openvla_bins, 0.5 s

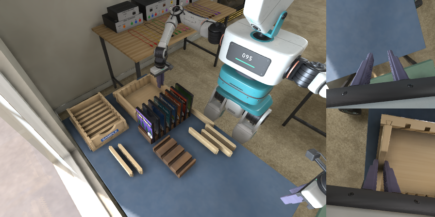R -18 -161 1282, 0 64 77, -75 51 -43, 14. L 437 301 637, -6 55 83, 87 -39 32, 38. Base. Camera 1693, -1 -64 -77

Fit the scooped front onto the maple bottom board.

128 127 127 128 128 128 57 128 128 128 128 128 128 76 128 128 128
